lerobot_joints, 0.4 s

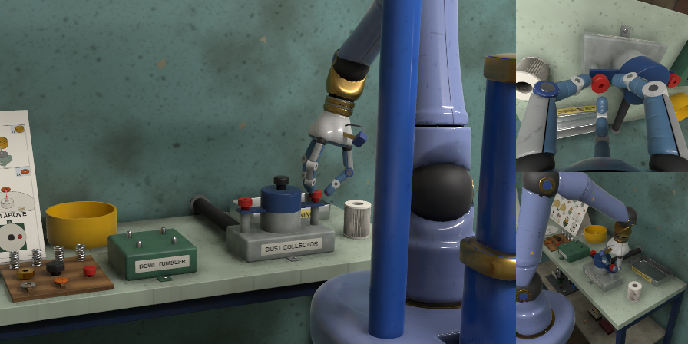R joints 21 11 17 115 15 56 -83, 438 31 125, 0 27 -96, 33 91 25, 33, tips 0 -25 146, 21 12 146, -22 12 146. Torso joints 441. Base. Camera -1069 747 521, 91 -36 -22, -36 -93 1
{"j1.pos": 21.0, "j2.pos": 10.6, "j3.pos": 17.2, "j4.pos": 115.4, "j5.pos": 14.8, "j6.pos": 56.3, "j7.pos": -83.3, "grip.pos": 23, "thumb_x.pos": 0.0, "thumb_y.pos": -24.8, "thumb_z.pos": 146.4, "index_x.pos": 20.9, "index_y.pos": 12.1, "index_z.pos": 146.4, "middle_x.pos": -21.5, "middle_y.pos": 12.4, "middle_z.pos": 146.4, "t1.pos": 440.7, "forward.pos": 0.0, "left.pos": 0.0, "turn_left.pos": 0.0}

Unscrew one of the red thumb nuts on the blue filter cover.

{"j1.pos": 15.1, "j2.pos": 10.5, "j3.pos": 10.7, "j4.pos": 115.3, "j5.pos": 16.0, "j6.pos": 56.7, "j7.pos": -28.5, "grip.pos": 24, "thumb_x.pos": 0.0, "thumb_y.pos": -24.6, "thumb_z.pos": 146.4, "index_x.pos": 21.2, "index_y.pos": 12.6, "index_z.pos": 146.9, "middle_x.pos": -21.7, "middle_y.pos": 12.2, "middle_z.pos": 146.9, "t1.pos": 440.7, "forward.pos": 0.2, "left.pos": 0.0, "turn_left.pos": 0.0}
